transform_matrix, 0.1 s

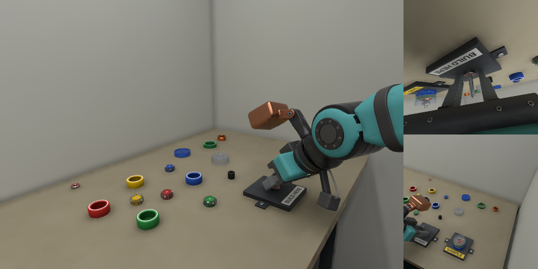R 383 -251 30, 55 -42 -72, 61 79 0, 31. Base. Camera 288 268 300, 46 -84 -28, -88 -46 -4
matrix: -0.569 0.610 0.552 0.383 0.438 0.793 -0.424 -0.251 -0.696 0.001 -0.718 0.030; gripper: 0.031
base: 0.000 0.000 0.000

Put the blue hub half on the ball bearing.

matrix: -0.568 0.610 0.553 0.389 0.438 0.792 -0.424 -0.252 -0.697 0.001 -0.717 0.069
